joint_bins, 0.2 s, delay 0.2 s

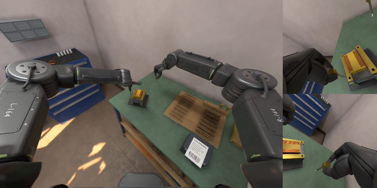R joints 93 28 -97 66 91 -48 6, 689 -109 1071, 2 1 -100, 84 54 2, 4, tips 13 28 104, 13 52 105, 6 38 53, -9 35 47, -18 35 43. L joints 100 24 -116 90 56 -58 84, 623 80 1013, 4 2 -100, -100 -3 -4, 5, tips 14 -27 105, 14 -52 105, 5 -38 53, -9 -36 47, -18 -35 43. Torso joints 793. Base. Head 0 46. Camera 140 3 1465, 69 0 -72, 0 -100 0

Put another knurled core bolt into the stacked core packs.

119 112 134 108 134 128 106 0 128 128 128 128 128 128 128 128 128 128 128 128 128 128 128 128 128 128 128 128 128 128 0 128 128 128 128 128 128 128 128 128 128 128 128 128 128 128 128 128 128 128 128 128
